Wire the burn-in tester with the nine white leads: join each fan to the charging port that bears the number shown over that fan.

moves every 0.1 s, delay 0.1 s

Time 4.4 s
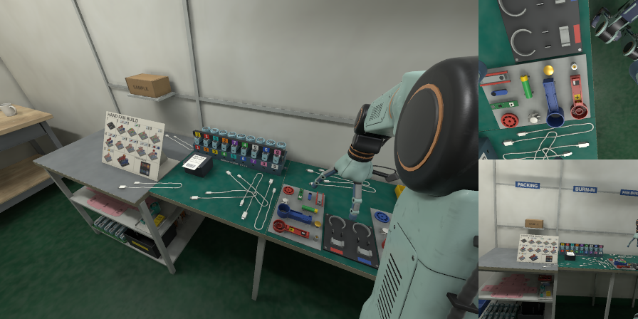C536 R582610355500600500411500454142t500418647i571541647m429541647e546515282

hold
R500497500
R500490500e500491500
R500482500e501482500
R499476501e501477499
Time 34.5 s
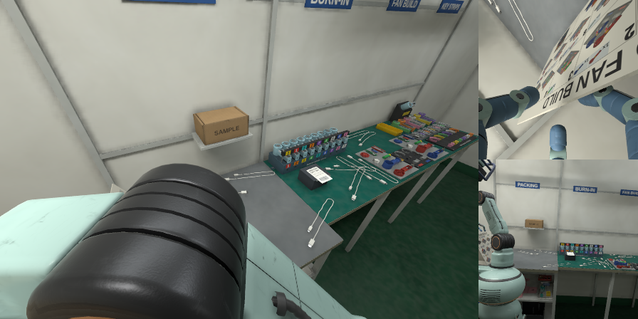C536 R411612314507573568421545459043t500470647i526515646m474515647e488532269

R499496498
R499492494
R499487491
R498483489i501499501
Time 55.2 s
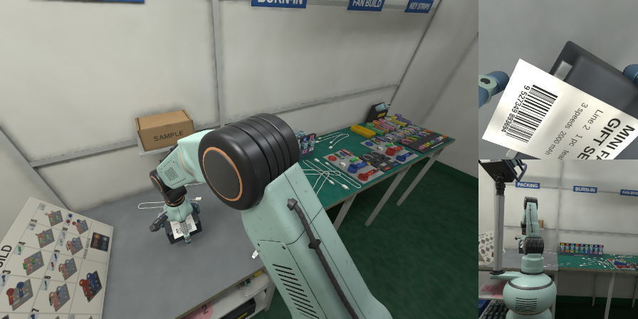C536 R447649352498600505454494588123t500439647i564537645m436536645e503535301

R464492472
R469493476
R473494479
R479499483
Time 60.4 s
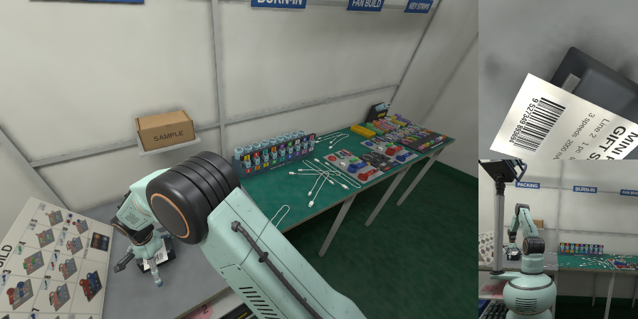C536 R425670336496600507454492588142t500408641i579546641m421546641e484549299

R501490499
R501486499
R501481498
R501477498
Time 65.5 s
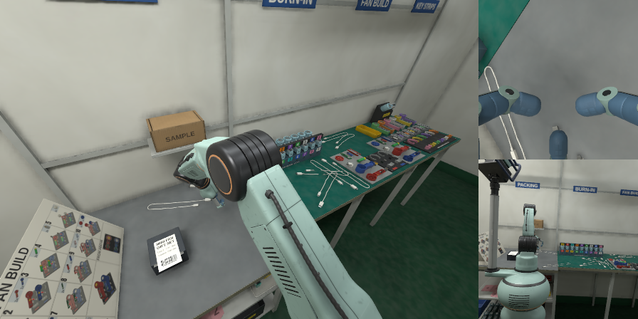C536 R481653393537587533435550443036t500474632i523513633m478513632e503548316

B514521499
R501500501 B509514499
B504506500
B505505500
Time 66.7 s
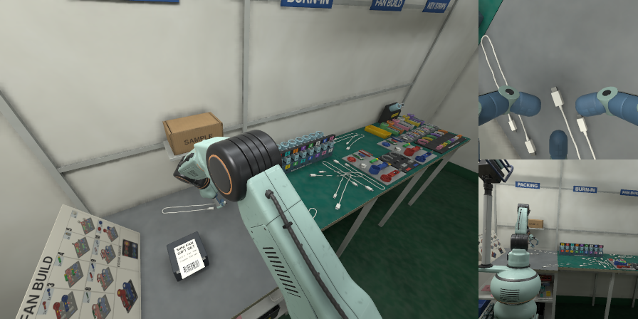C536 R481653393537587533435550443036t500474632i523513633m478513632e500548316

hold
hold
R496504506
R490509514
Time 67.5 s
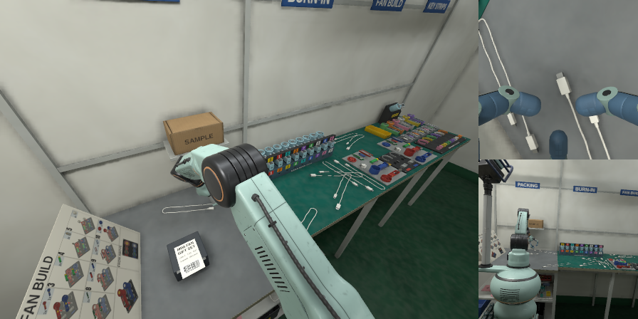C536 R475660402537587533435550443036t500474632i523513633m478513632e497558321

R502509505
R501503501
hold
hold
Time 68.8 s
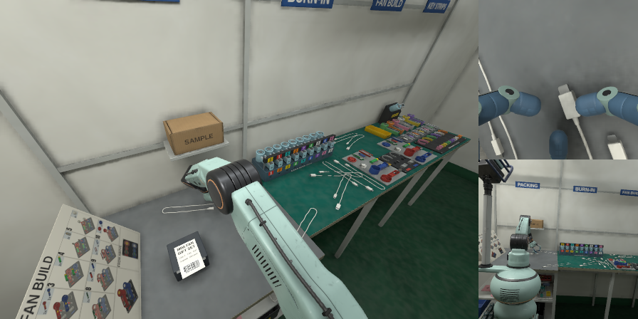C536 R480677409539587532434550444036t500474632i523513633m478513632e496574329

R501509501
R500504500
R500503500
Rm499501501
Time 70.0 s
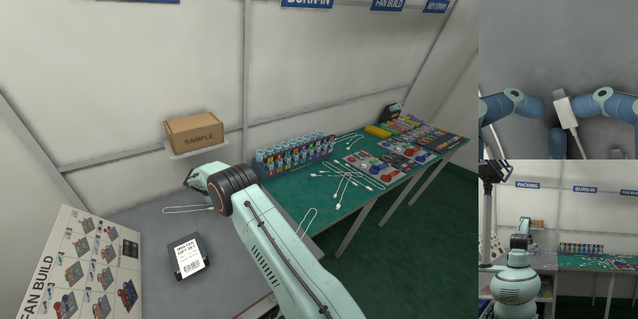C536 R480681410538587532434550444028t500479632i520510632m481510632e496577330

R501501500t500503500i496499500m504498500
Rt500503500i496499501m502500501
Rt500504500i501501500m500502500
Rt500504500i501502500m499502500
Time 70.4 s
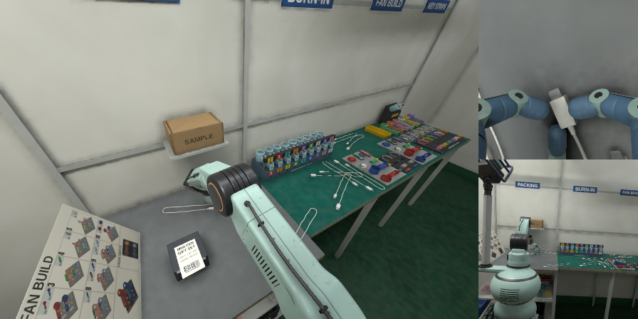C536 R481682410538587532434550444021t500482633i517509632m483508633e496577330

Rt500504500
Rt500504500
Rt500504500
Rt500504500
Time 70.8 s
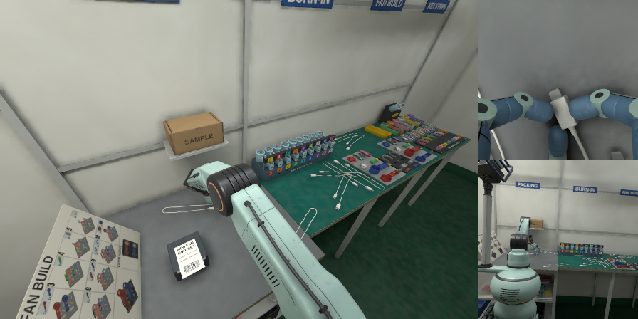C536 R481682410538587532434550444019t500487633i518510632m483509632e496577330

Rt500504500
Rt500504500
Rt500499500m501500500
Rt500501498i496498498m504498498
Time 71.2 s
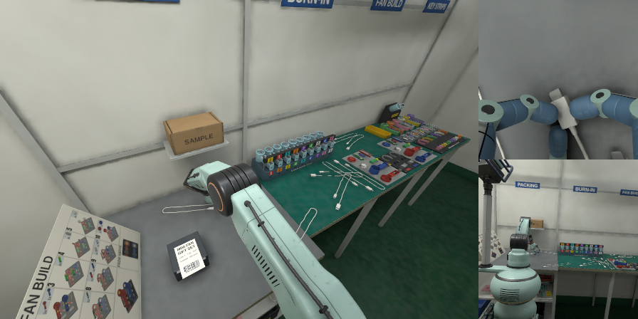C536 R481682410538587532434550444017t500491633i518510632m483510632e496577330

Rt500501498m505497498
R500500500t500503498i495498498m505498498
R500495500i495498498m505498498
R501489500t500502499i494497497m505498497
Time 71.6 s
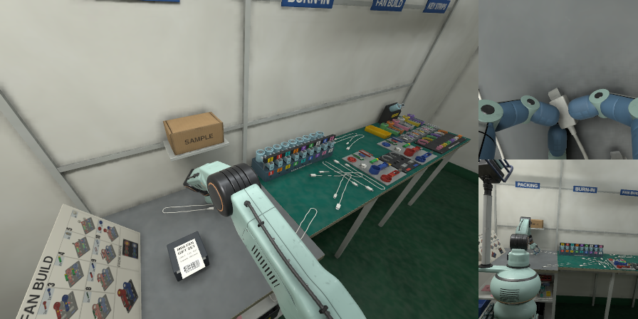C536 R481681410539587532434550444013t500493631i517509632m485508632e496577330

R504486499t500503499i493497497m506498497
R509488498500498500500m507498496
R516491496500495500500t500503499i492497496m508497496
R524496494500493500500t500502499m508497495
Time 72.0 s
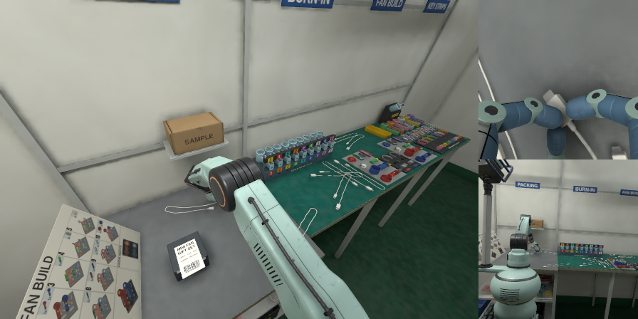C536 R483676409538587533435550443010t500495630i516507632m485507631e498572329

R531499492500492500500i491497495
R537500490500491500500m508499496
R539500490500490500500
R539500490500490499500t500500501m509501496
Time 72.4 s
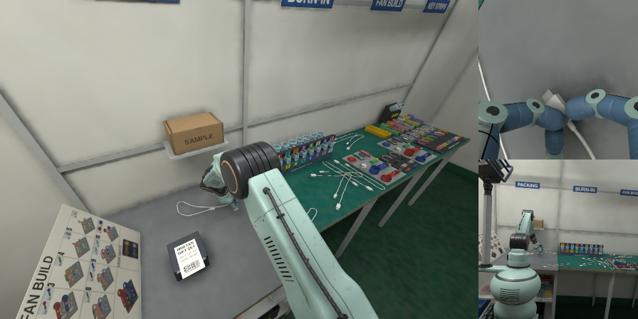C536 R497676406533586538443550435008t500497629i516507631m485504631e505561328

R538500490500490499500t500501500i492498495m508500496
R537500490500490500500
R533501491499491500500m508499496
R527503493499493500500
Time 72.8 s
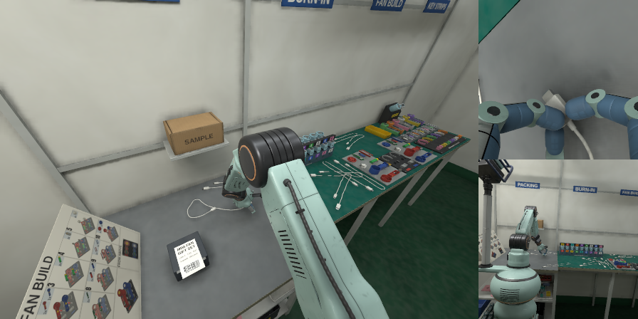C536 R513676401527586543453550427007t500497629i516507632m485505631e514552326

R518507495500495500500
R510511497
R503512499500499499500
R501511500
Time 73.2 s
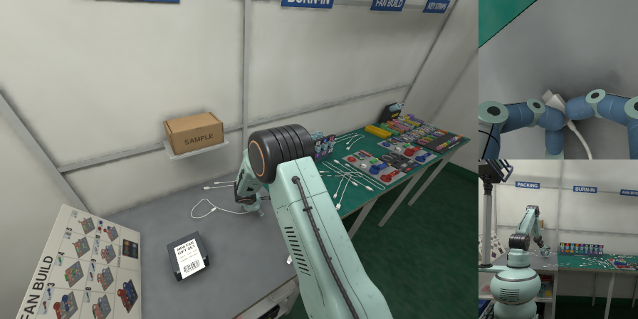C536 R520679399524587544458550424007t500497629i516507632m485505631e519550327

R500506501
hold
R500500500
hold
Ri494498497m506500497
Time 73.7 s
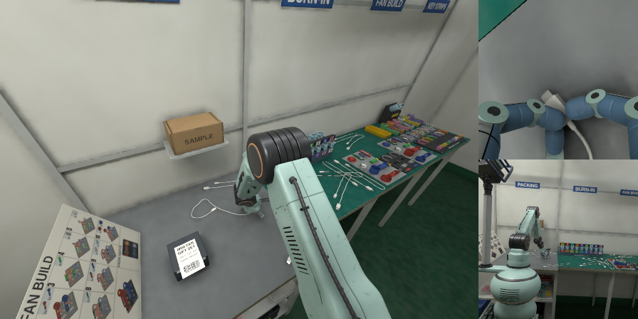C536 R520681399525586544459550424007t500498629i516507631m485505631e518552328

Ri498499499m502500499
Rt500499500i501501500m499501500
Rt500496500i503502500m497502500
Rt500494500i505503500m495503500
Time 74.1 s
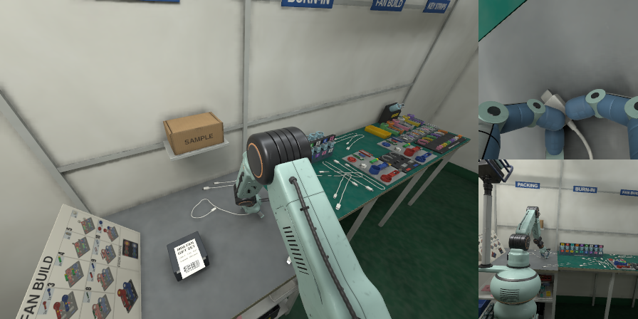C536 R520681399525586544459550424008t500497629i516507631m485505631e518552328

Rt500477503i514509504m486510503
Rt500478503i510507501m490508501
Rt500482503i504504500m495506501
Ri501503500
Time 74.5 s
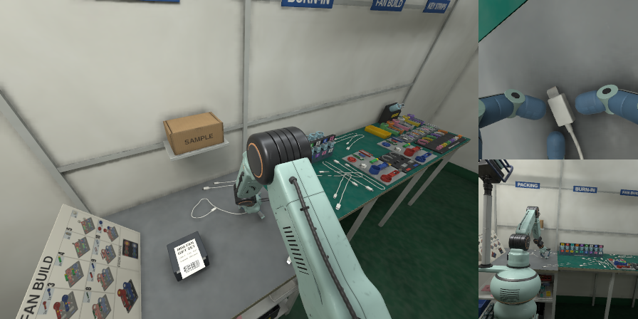C536 R520681400525586544459550424038t500476631i525513633m474512632e518552328

Rm501502500
Ri500503500m501503500
hold
Ri500503501m501503501
hold
Rm500503501
hold
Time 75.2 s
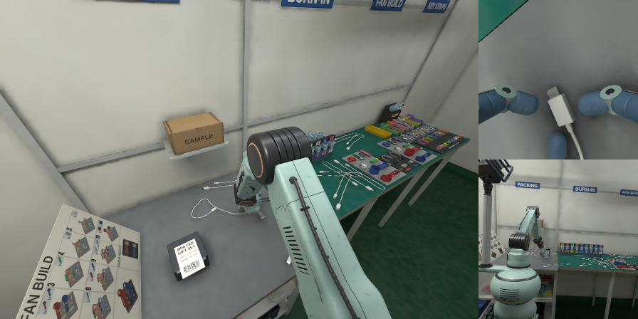C536 R520681400525587544459550424041t500471632i525514632m475514632e518552328

R500501500i501503501m500503501
R500500500m500504501
R500498499
R500494499
R500488499i500500501
R499480495i500498500m500498500
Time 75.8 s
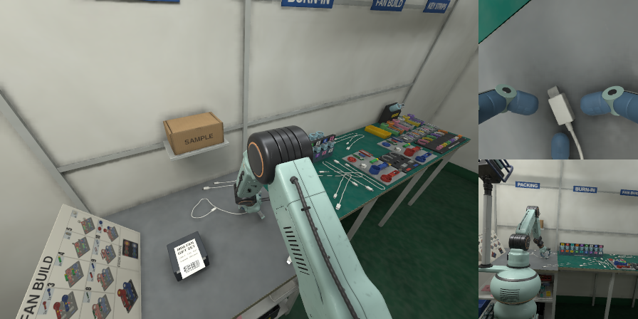C536 R520680399525587544459550424043t500471632i526517633m475517633e519551327

R497473490t500505500i496496499m504495499
R496472485i495496499
R496475482
R496481485t500499500i499499500m500499500
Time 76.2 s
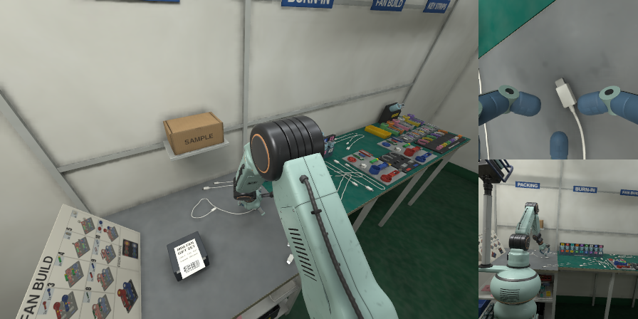C536 R519669395524586544459550424036t500475632i523514633m477514633e520543321

R497488489t500505497i492495495m508495495
R499494495t500502500i498499500m502498500
Rt500506497i491495495m509495495
R500500500t500499502i502501503m498501503
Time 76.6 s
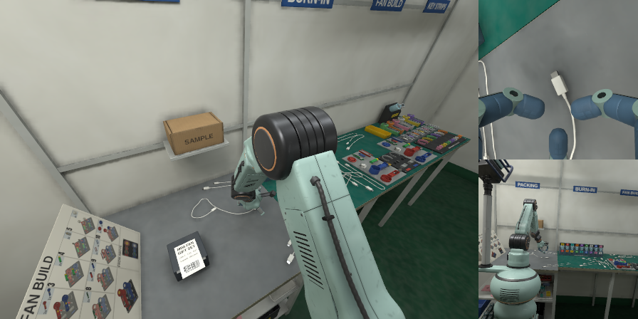C536 R518663391525586544459550424025t500479631i517510630m483510630e520537316

Rt500504498i493496497m507496497
R500499499t500498502i504502503m496502503
R499493498
R497485497
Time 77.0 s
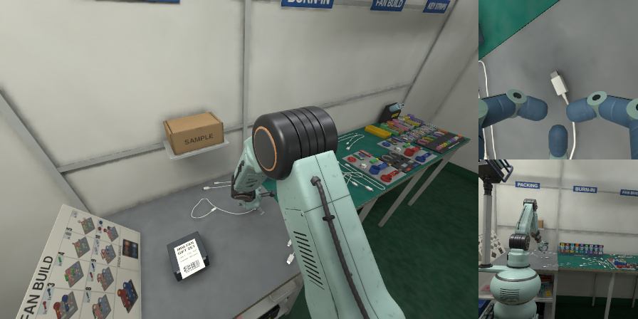C536 R518663390525586544459550424019t500481631i514508630m486508630e520537316

R495478495500502500500
R494477494501505500500
R492485497501510500500
R489496500500514500500
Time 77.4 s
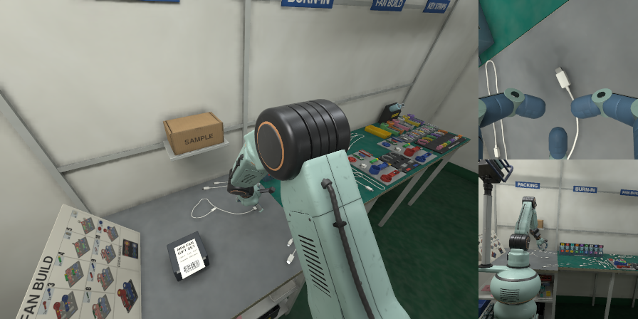C536 R516655389526586544456551426027t500478632i519511632m481511632e521532310

R486506501500518500500
R485511501501520499500
R490516502501518499500
R495519503501513499500
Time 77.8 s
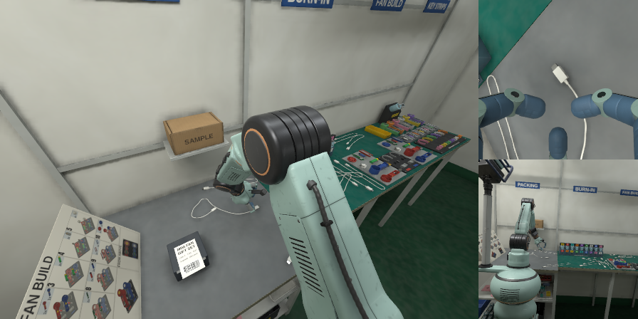C536 R511656388537586536439552440028t500478632i519511632m481511632e515537313

R502518504501507500500
R505515504
R504509503500501500500
hold
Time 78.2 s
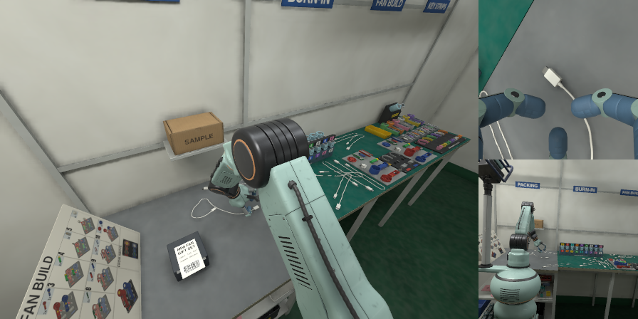C536 R511663390542585532432553449028t500478632i519511632m481511632e512544318

hold
hold
R502504502t500503499i497499499m503499499
R504509505500501500500t500509495i489494493m511494493
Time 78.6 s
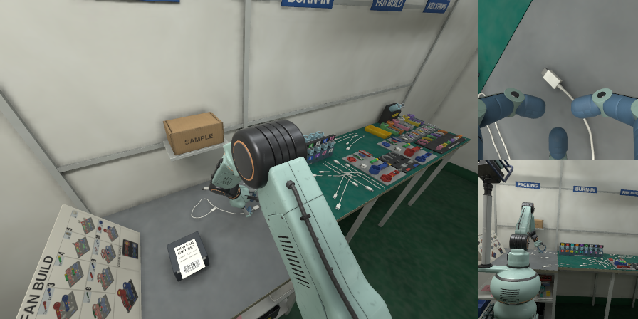C536 R511664390542585532432553449028t500478632i519511632m481511632e512545319

R506514508500503500500t500504499i496498498m504498498
R508518511500503500500t500509495i488493492m512493492
R510523512500503500500t500500501i499499501m501499501
R511525512500504500500t500506498i492495496m508495496
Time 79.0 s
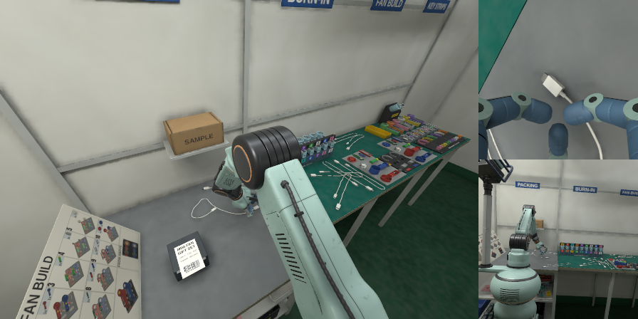C536 R514671394543585530430553451008t500487629i510506627m490506627e511550323

R508523510500503500500t500495504i507504506m493504506
R506520507501502500500
R504514504
R502510501
